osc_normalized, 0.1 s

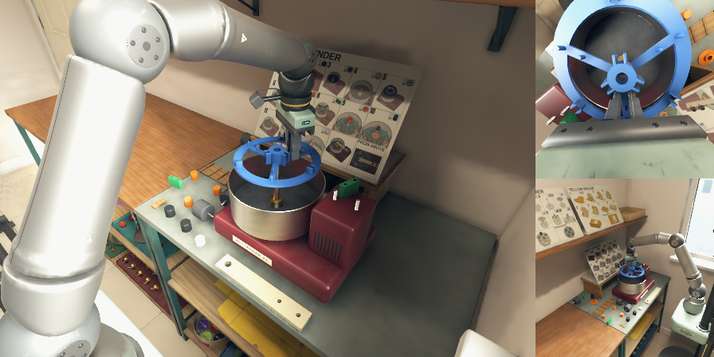R 597 5 1090, 0 0 -100, 51 86 0, 13. Base. Camera 62 -350 1494, 62 50 -60, 63 -78 0

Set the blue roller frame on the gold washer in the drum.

[-0.004, -0.004, -0.026, 0.000, 0.000, 0.000, 1.00, 0.000, 0.000, 0.000]
